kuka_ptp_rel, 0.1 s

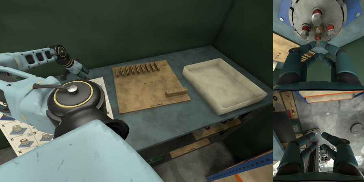R joints 95 64 -83 113 -84 99 -23, 434 -258 274, 0 0 -100, -30 -96 0, 15, tips 19 -16 131, 19 15 131, -19 16 131, -19 -16 131. L joints 84 137 -109 88 -71 45 60, 130 725 121, 37 20 -91, -47 88 0, 7, tips 19 11 130, 19 -12 131, -19 -4 130, -19 6 130. Torso joints 738. Base. Head 58 49. Camera 92 69 636, 34 56 -75, 85 -52 0

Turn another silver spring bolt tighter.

L: GRIP(0.0)
